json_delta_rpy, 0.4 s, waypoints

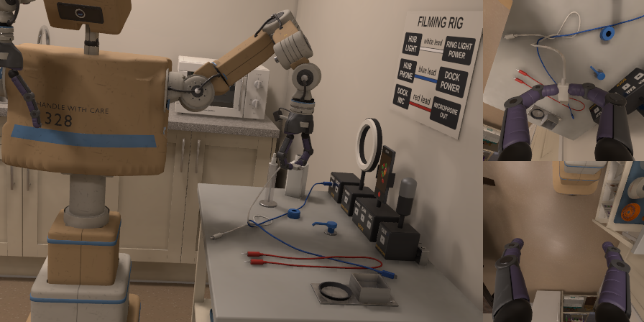R 391 -120 296, 0 0 -100, 0 100 0, 126, tips 0 -74 146, 0 74 147. L 215 531 181, 0 -1 -100, -61 79 -1, 10, tips 0 13 128, 0 -14 129. Base. Camera 1444 198 533, -95 15 -26, 13 99 11

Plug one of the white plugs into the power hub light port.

{"right": {"position": {"x": -0.1, "y": 0.1, "z": 0.3}}, "left": {"position": {"x": -130.7, "y": 74.2, "z": -26.2}, "rotation": {"roll": 1.0, "pitch": 0.5, "yaw": 19.1}, "grip": 0.00, "thumb": {"thumb_x": 0.0, "thumb_y": -14.5, "thumb_z": -9.6}, "index": {"index_x": 0.0, "index_y": 23.8, "index_z": -16.2}}, "base": {"forward": -0.1, "left": 0.0, "turn_left": 0.0}}
